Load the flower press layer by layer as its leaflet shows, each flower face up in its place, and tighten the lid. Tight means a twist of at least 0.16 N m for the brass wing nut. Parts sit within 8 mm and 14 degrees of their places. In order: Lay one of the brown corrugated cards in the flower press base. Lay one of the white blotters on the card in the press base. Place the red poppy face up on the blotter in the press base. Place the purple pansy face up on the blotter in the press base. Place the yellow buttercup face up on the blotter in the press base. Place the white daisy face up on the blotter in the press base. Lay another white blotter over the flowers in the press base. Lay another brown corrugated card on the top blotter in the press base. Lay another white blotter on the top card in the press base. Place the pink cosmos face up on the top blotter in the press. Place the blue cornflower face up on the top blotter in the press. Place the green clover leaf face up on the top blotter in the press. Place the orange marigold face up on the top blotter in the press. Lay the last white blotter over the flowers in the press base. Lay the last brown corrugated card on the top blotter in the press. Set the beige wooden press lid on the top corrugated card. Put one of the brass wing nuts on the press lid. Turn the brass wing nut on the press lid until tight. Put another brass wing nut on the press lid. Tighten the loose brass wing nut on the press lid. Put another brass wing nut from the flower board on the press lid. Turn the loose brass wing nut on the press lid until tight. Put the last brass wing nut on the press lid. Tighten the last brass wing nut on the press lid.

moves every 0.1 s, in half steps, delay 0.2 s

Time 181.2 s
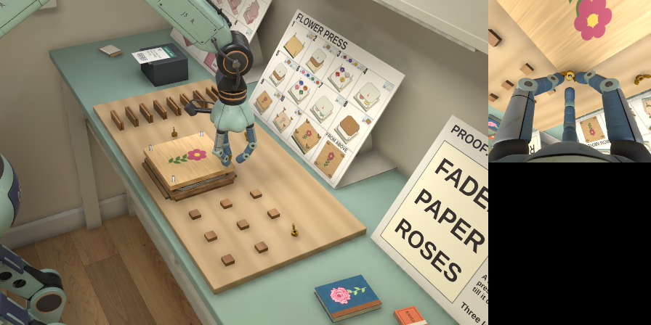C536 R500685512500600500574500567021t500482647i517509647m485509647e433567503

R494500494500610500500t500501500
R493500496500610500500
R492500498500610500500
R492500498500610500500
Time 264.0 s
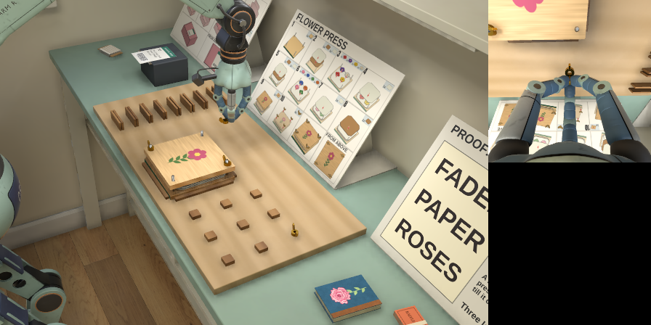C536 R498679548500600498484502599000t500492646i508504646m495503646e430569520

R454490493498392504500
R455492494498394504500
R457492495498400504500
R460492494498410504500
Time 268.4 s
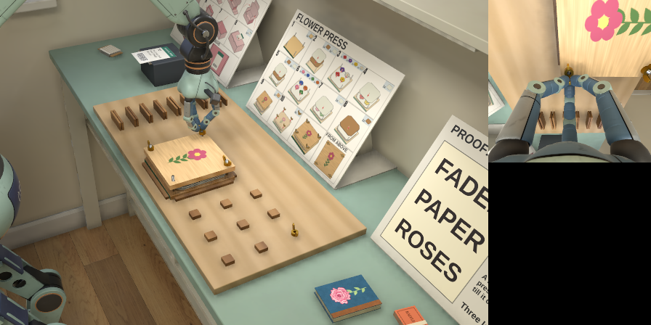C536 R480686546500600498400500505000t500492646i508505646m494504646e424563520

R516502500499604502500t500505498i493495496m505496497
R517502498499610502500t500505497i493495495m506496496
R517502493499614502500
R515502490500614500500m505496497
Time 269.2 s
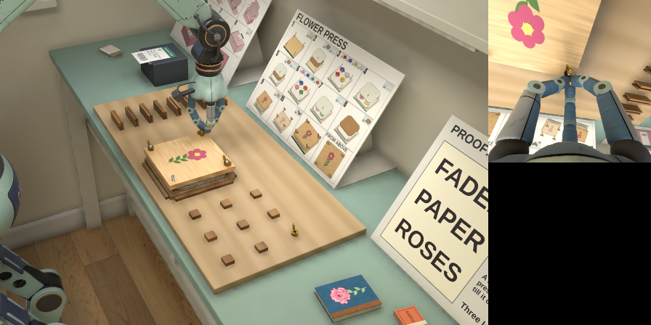C536 R486686544497600500510500600000t500493646i508505646m495504646e428566519

R498500483499612502500
R493500483500612500500
R491502484500612500500
R487500486499614502500
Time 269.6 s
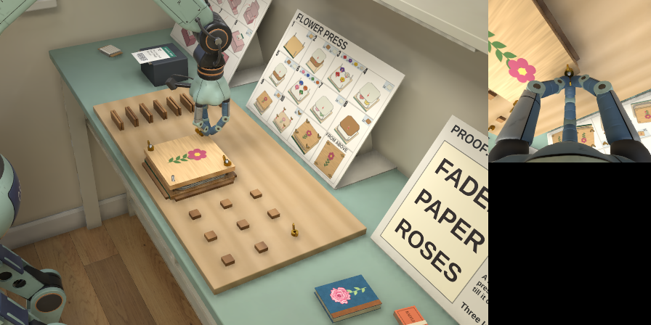C536 R486686541497600502574500567000t500493646i508505646m494504646e428565516

R485500490499614502500
R484502492499614502500
R482500495499612502500
R482500500497612501500
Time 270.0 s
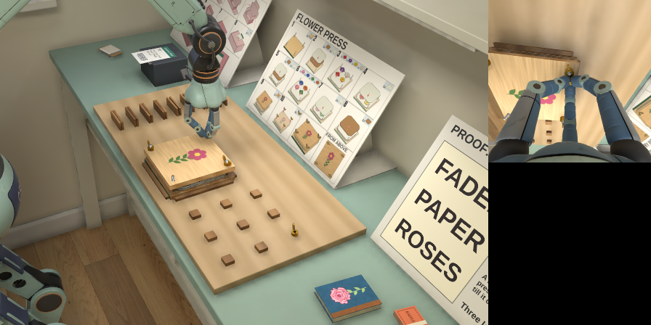C536 R484686538500600503599501488000t500492646i508505646m494504646e426562515

R480502503497614501500
R483500507500614500500i493493496m504497497
R485500510500612500500
R489500512499612502500
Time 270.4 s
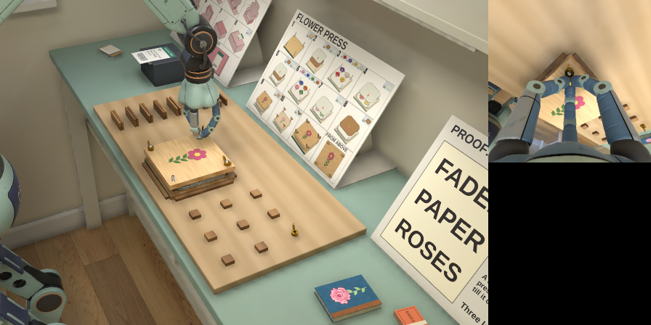C536 R480686538502600502556500417000t500493646i508505646m495504645e424560515

R490500515499612502500
R493500517498612499500
R498500517498608499500t500503499i495495497m503498499
R500500513500592500500t500501500i498498499m501500500
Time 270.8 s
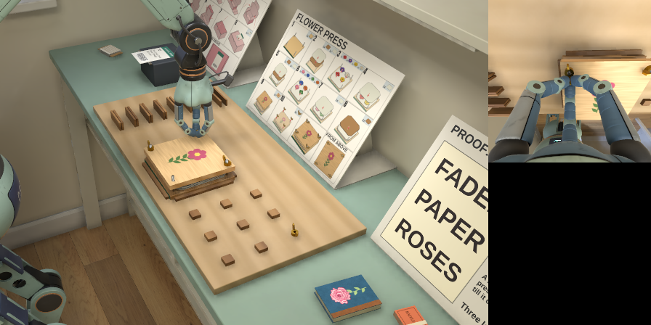C536 R478686541502600500475500403000t500492646i508505646m495504645e422560518

R502500510500572500500t500499500i501501500m499501500
R502498508500540500500t500497500i503502500m497502500
R501492503500508500500t500495500i504502500m495502500
R499484497499474502500t500492500i506503499m492504501
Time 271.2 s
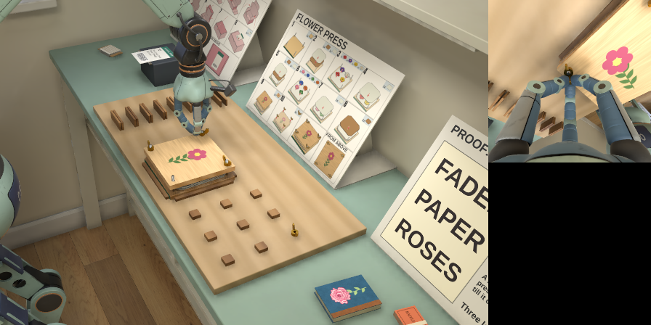C536 R478686543502600498424500435002t500491646i510506647m494505646e423561519

R499478493499444502500i506503499m493503501
R500482487499416502500i503502500m494502501
R501488485499396502500t500498500
R505492487499386502500m498501500
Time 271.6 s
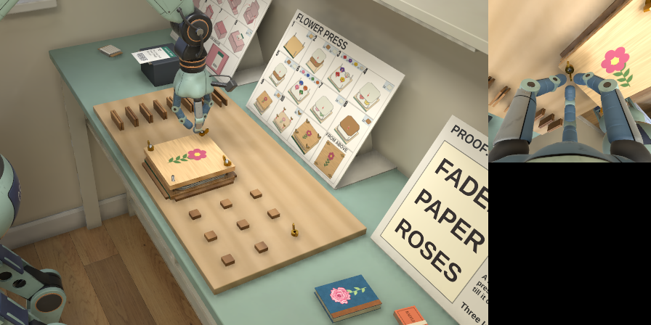C536 R478682542502600498444499417017t500484646i516509646m487508646e421558517

R509496491499386502500
R512498495501386503500
R511500497501384503500
R510500498499384502500
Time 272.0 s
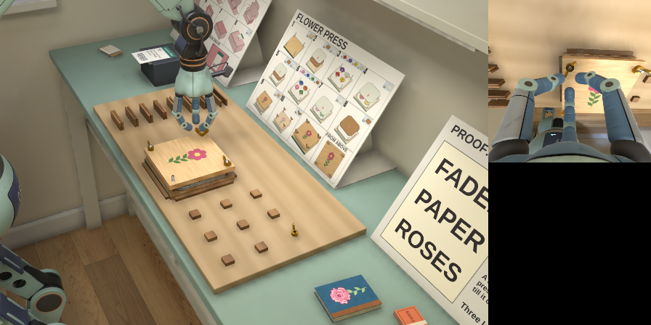C536 R479681540502600498524498403020t500482646i516509647m485509646e421558516

R509500500499384502500
R507500504499384502500
R505502503502384501500
R503502504502386501500
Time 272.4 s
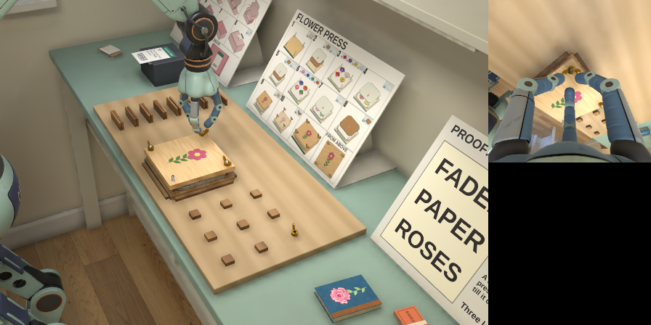C536 R481681540501600499590499456020t500482646i516509647m485509646e422559516

R501500503500386500500
R501500503500384500500
R500500500501384503500
R501500498501386503500
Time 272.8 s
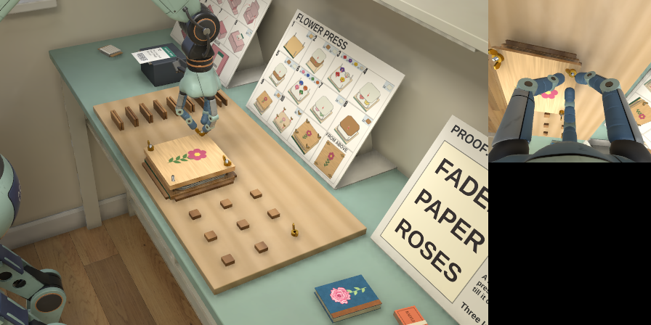C536 R482681540501600499592499539020t500482646i516509647m485509646e423560516

R501500498500386500500
R501500498501384498500
R502500496502384501500
R505504498502386501500
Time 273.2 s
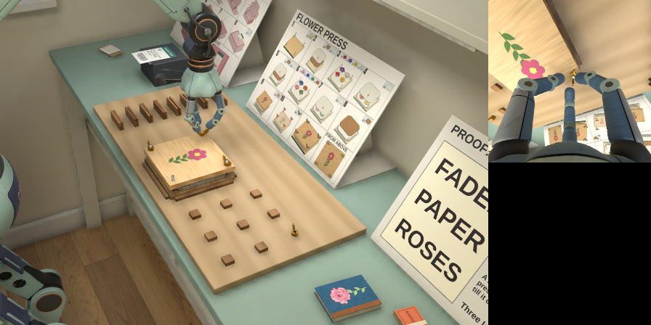C536 R482681540500600500530500595020t500482646i516509647m485509646e423560516

R508510502500388500500
R505516503501404498500
R504518502501428498500
R502512501500460500500
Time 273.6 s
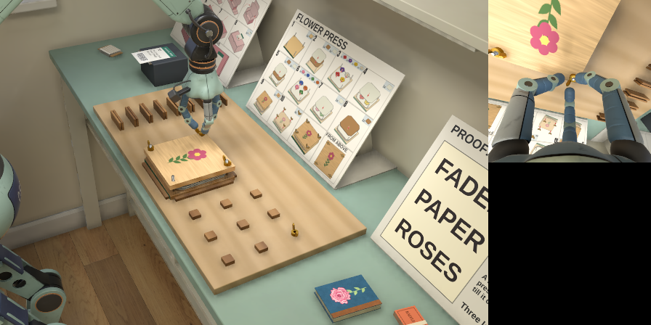C536 R483683540499600500449500586020t500482646i516509647m485509646e425561516

hold
hold
hold
R498502499500528500500
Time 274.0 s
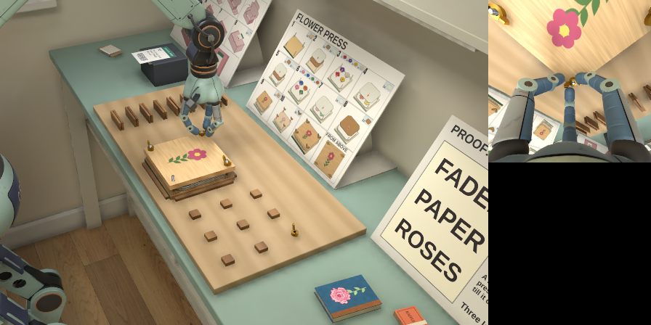C536 R483685540499600500429500571020t500482646i516509647m485509646e425563517

R497504496500558500500
R495504497500586500500
R492502498500606500500
R491502500499616502500m500499500
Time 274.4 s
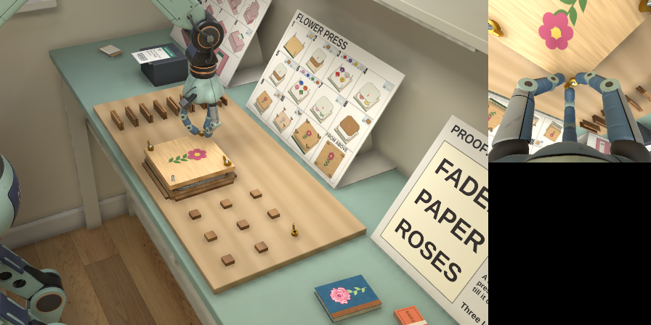C536 R483685540500600500453500588020t500482646i516509647m485509646e425562516

R491502500499616502500i499501500
R492500502497616501500
R491500504497616501500i498501500m501498500
R493502505499618502500i498502500m501497500
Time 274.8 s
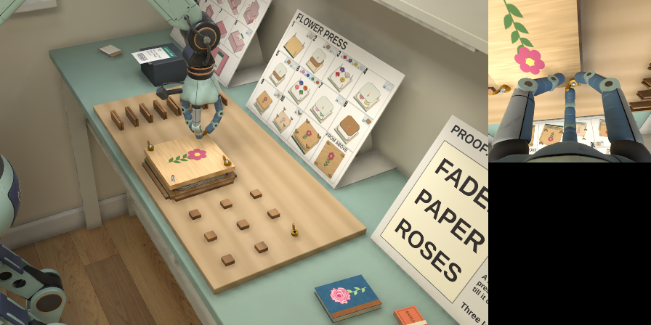C536 R481685540500600500536500593021t500482646i517508647m484511647e424561517

R494502506500618500500
R496500507500616500500
R498500508500618500500m501496499
R502500508499618502500
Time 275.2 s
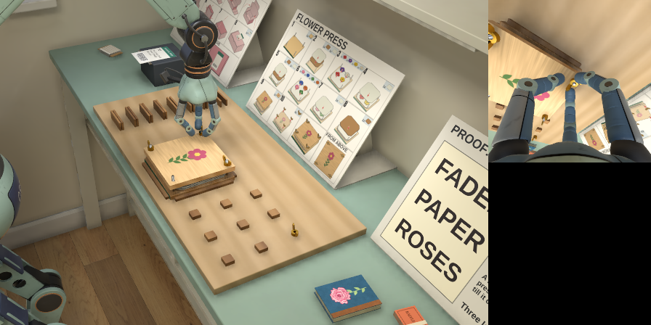C536 R480685541500600500595500532020t500482646i516509647m484510647e424561517

R502500508499618502500
R503500506500616500500
R505500507500616500500i498501499
R506500506499616502500
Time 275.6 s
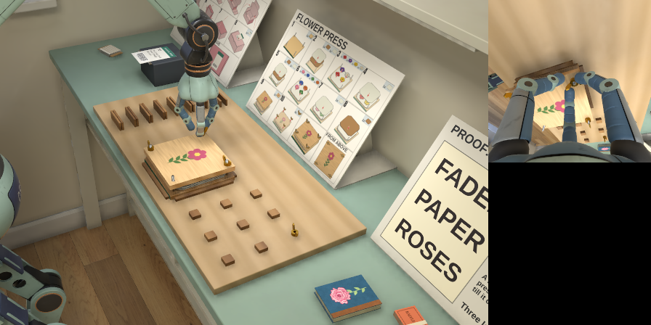C536 R480685543500600500585500447020t500482646i516509647m484509647e424562518

R507500504499616502500
R508500502498616499500m502498499
R509500500498618499500
R508500498500618500500
